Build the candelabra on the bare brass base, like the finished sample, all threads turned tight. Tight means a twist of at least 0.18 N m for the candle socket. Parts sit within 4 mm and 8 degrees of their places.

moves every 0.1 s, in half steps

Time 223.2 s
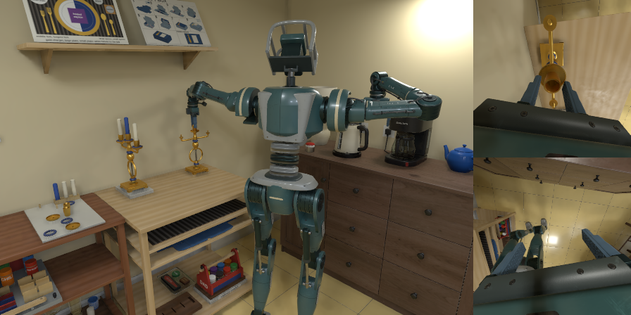C516 R666575633501600499589499454110e686545566 L429599761500600500538500407042e451535690

L501482497
L503466492500498500500e488498486
L511460483e476508472
L519464476
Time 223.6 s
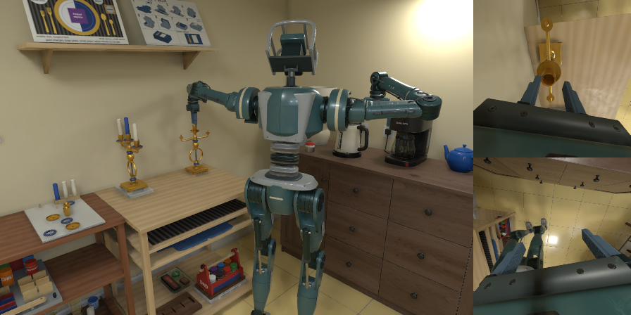C516 R666575633501600499589499454110e686545566 L431592759500600500539500408042e449535687

L525468474e473512462
L526480473e477506465
L528492472e481494465
L528498472e485486467
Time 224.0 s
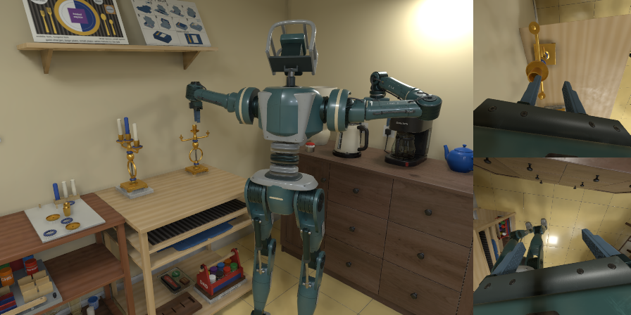C516 R666574633501600499589499454110e686545566 L436589754500600500539500408042e444536679

L525498471
L525498469
L537498458
L554500440
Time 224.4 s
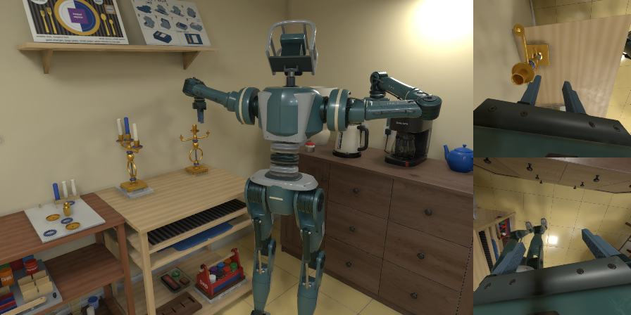C516 R666575633501600499589499454110e686545566 L444589745500600500539500408042e442529672

L567500425
L571500420
L571500420
L570500423
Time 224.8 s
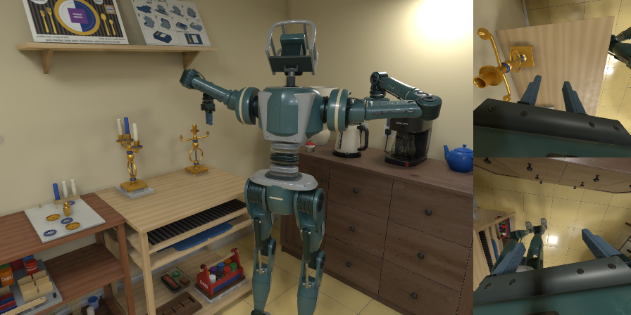C516 R666575633501600499589499454110e686545566 L458589728500600500539500408042e442518659

L569498425
L565498430
L553498441
L537500458
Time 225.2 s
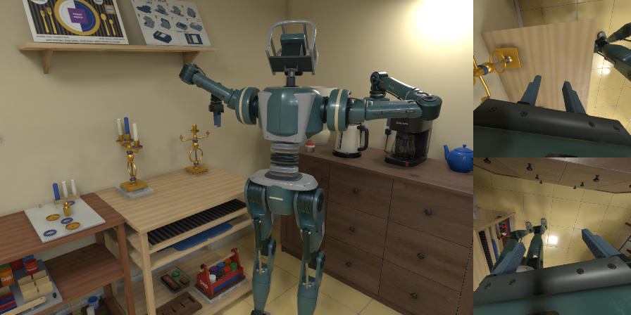C516 R666575633501600499589499454110e686545566 L471589715500600500539500408042e443512649

L522500477
hold
hold
hold
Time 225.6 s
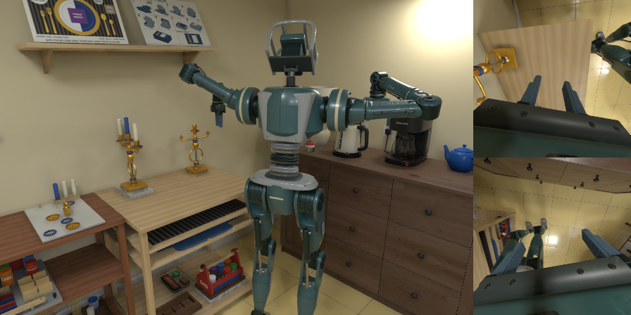C516 R666575633501600499589499454110e686545566 L473589713500600500539500408042e444511647

hold
B499501500
B495502502
B489505505
B481509508
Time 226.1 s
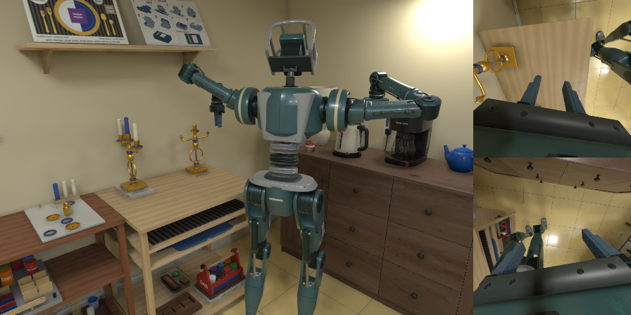C516 R664575633501600499589499454110e685545565 L470589711500600500540500408042e442511645

B474513510
B466516513
B460519516
B454521518
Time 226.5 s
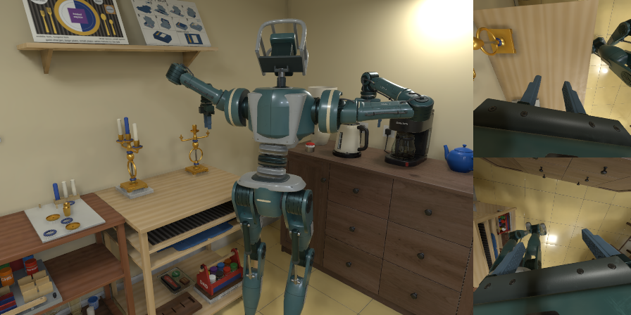C516 R651575627501600499591499458110e674545561 L455589699500600500543500410042e429511632

B449524520
B444526522
B440527524
B437528525
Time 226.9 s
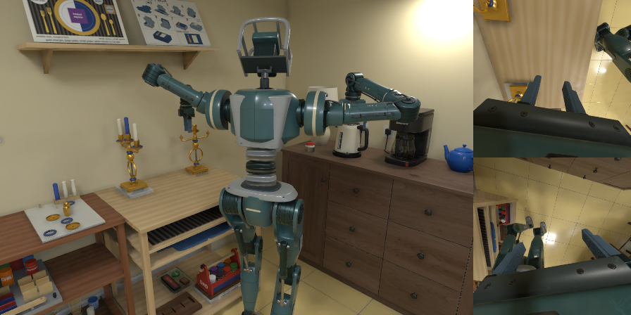C516 R629575617501600499593499464110e657545553 L429589676500600500549500413042e407511607

B436529526
B435530526
B434530526
B435530525
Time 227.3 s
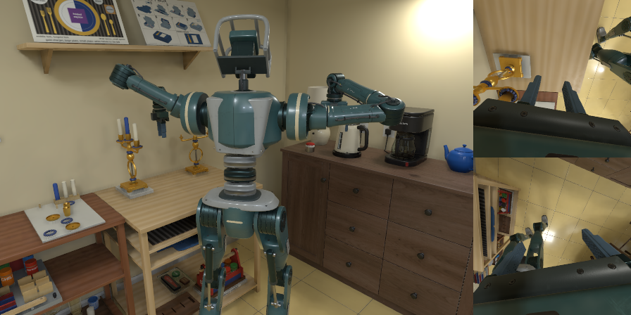C516 R605575604501600499596499471110e637545541 L400589647500600500555500417042e384511577

B437529525
B439528524
B442526523
B447524521
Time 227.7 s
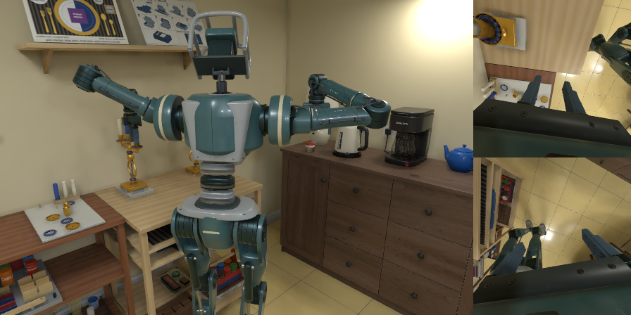C516 R582574589501600500598499478110e619545529 L375589617500600500561500421042e364511546

B452522519
B458520517
B464517515
B470514512
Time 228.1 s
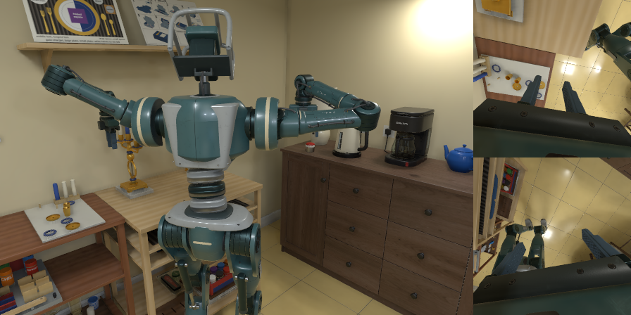C516 R567574577501600500599499483110e607545520 L359589595501600500565500424042e351511523

B477511509
B485507506
B493503503
hold
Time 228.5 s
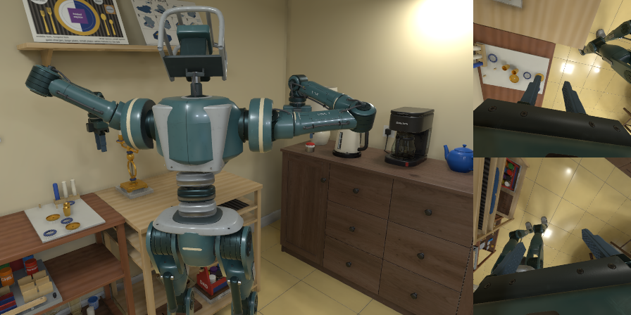C516 R561574573501600500599499485110e602545516 L353589586501600500567500426042e347511514

hold
hold
hold
L488516495500502500527
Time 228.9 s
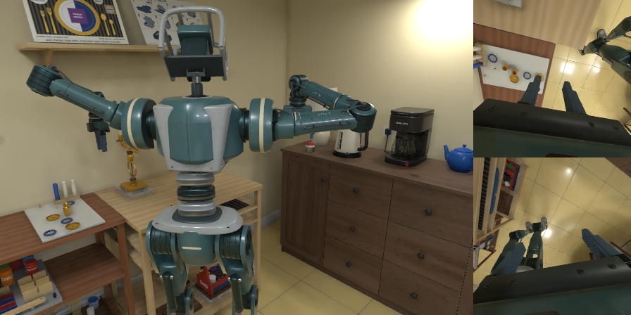C516 R562574573501600500599499485110e603545516 L353589586500600500567500426042e347511515

L477534490500506500500
L463554481500508500500
L451570476500510500500
L443580473500512500500
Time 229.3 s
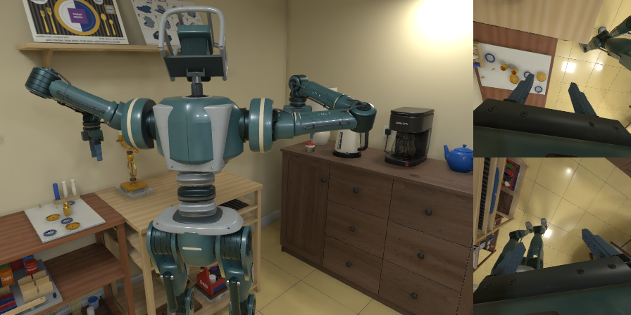C516 R562575573501600500599499485110e603545516 L346599582501600500563500422069e346514514

L440582472500514500500
L440584471501514502500
L441584470501514502500
L440584471501514502500
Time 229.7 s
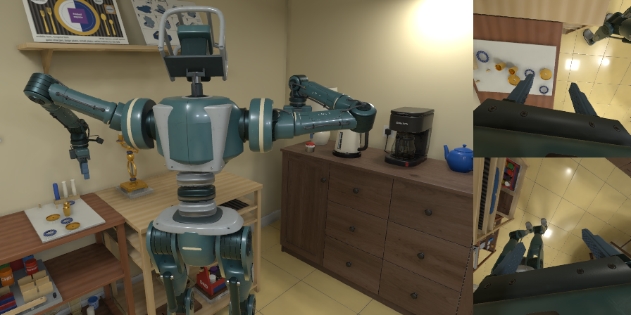C516 R562575573501600500599499485110e603545516 L333617576500600500554500416069e343519516

L440584472498512501500
L446588474498512501500
L451590476500512500500
L458594479501510502500
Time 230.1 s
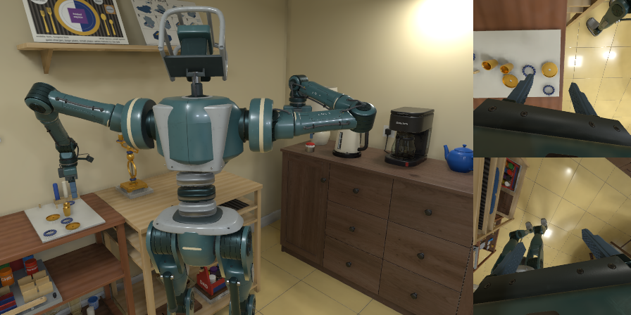C516 R562575573501600500599499485110e603545516 L323634571500600499547499412069e338527522

L467598484501506502500
L479598491
L488592495500502500500
L495570498
